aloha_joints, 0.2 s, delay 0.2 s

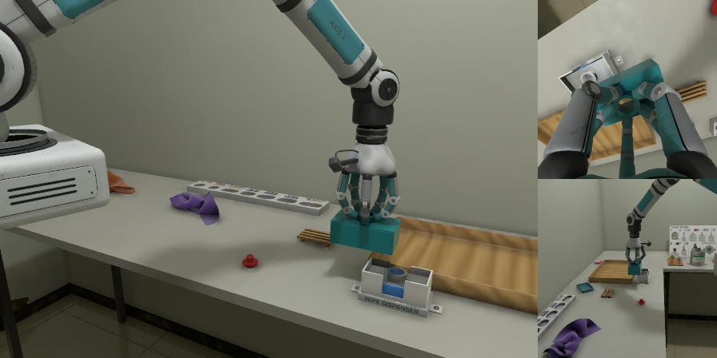R joints 17 50 83 0 47 -49, 650 -178 153, 0 1 -100, 85 52 0, 34, tips 0 -25 146, 23 -7 146, 14 20 146, -15 21 146, -25 -8 146. Torso joints 767. Camera -15 -632 453, 63 72 -28, 75 -66 -1
[0.296, 0.865, 1.457, 0.007, 0.823, -0.849, 0.21, 0.000, -0.025, 0.146, 0.023, -0.007, 0.146, 0.014, 0.020, 0.146, -0.015, 0.021, 0.146, -0.025, -0.008, 0.146, 0.767]

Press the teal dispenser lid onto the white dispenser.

[0.423, 0.905, 1.389, 0.006, 0.853, -0.958, 0.12, 0.000, -0.010, 0.139, 0.002, -0.004, 0.135, 0.004, 0.003, 0.135, -0.004, 0.002, 0.135, -0.004, 0.000, 0.135, 0.767]
